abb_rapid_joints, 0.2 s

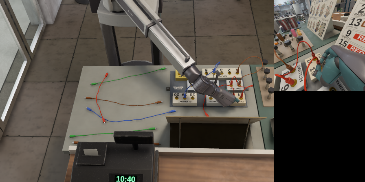R joints -42 74 276 51 -52 -13, 540 657 38, -58 40 -71, 66 74 -13, 0, tips 20 38 104, 19 58 103, 7 33 70, -8 29 64, -17 31 57. Torso joints 697. Base. Camera 1724 432 1484, -63 -15 -76, -13 99 -9
MoveAbsJ [-42.0,74.1,276.4,50.7,-51.6,-12.7], vmax, fine, tool0;
g_MoveTo 0.0;
Set_thumb [20.1,37.9,104.0];
Set_index [19.4,57.9,102.8];
Set_middle [6.8,32.7,69.9];
Set_ring [-7.9,28.7,64.3];
Set_little [-16.9,31.0,56.7];
Set_torso [696.5];
Set_base [0.0,0.0,0.0];

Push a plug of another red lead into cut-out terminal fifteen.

MoveAbsJ [-42.2,73.1,280.9,51.0,-51.1,-13.4], vmax, fine, tool0;
g_MoveTo 0.5;
Set_thumb [22.1,63.1,83.0];
Set_index [23.8,37.3,87.3];
Set_middle [6.8,32.8,70.1];
Set_ring [-8.2,29.1,62.8];
Set_little [-16.5,30.6,57.5];
Set_base [0.1,-0.2,0.0];
